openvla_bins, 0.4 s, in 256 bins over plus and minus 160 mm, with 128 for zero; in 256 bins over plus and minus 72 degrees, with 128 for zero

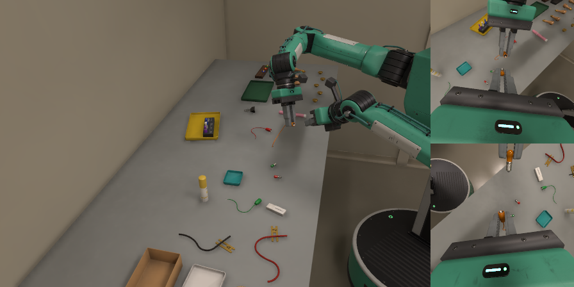R 266 -73 1290, 15 99 8, -78 17 -60, 13. L 309 -68 1183, -38 16 91, 91 -11 40, 9. Camera 832, -7 -83 -55

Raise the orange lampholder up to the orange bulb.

140 134 90 115 150 126 0 128 128 128 128 128 128 1
